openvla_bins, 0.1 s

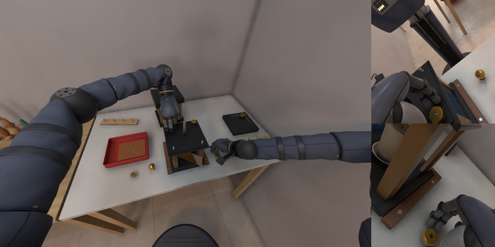R 164 162 651, 1 68 73, -46 -65 61, 34, tips 15 22 124, 24 71 125, 6 71 125, -10 40 66, -21 39 59. L -77 11 572, 2 71 71, -22 -68 69, 31, tips 15 -24 124, 24 -70 125, 6 -69 125, -10 -40 66, -21 -39 60. Base. Head 0 45. Camera 589, 0 -71 -70

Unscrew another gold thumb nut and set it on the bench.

128 128 128 128 128 128 90 128 128 128 128 128 128 128 128 128 128 128 128 128 128 128 128 128 128 128 153 152 55 128 128 128 128 128 128 128 128 128 128 128 128 128 128 128 128 128 128 128 128
